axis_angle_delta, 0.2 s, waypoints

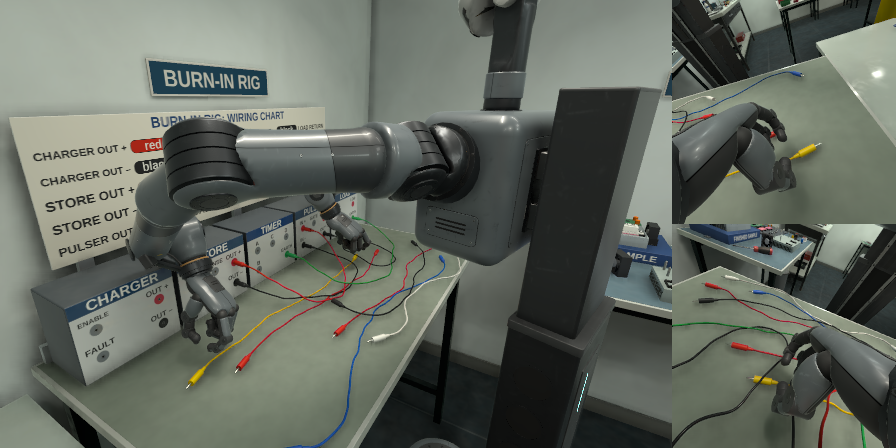R 485 -72 50, 21 -28 -94, -96 -26 -13, 13, tips 17 26 108, 26 67 109, 6 43 75, -13 41 66. L 344 473 48, -4 33 -94, 86 49 14, 12, tips 17 -27 108, 26 -66 109, 6 -44 75, -13 -40 67. Base. Camera -243 677 495, 69 -64 -33, -68 -73 0

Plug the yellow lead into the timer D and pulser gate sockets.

right position: 0.0 0.0 0.0; gripper: 1.3; thumb: -0.1 0.0 0.0; index: 0.0 0.0 0.0; middle: 0.0 0.0 0.0; ring: 0.0 0.0 0.0
left position: -0.5 0.7 -1.1; rotation: -0.02 0.03 1.00 0.5; gripper: 1.3; thumb: 0.0 0.0 0.0; index: 0.0 -0.1 0.0; middle: 0.0 0.0 0.0; ring: 0.0 0.0 0.0
base: 0.0 0.0 0.0
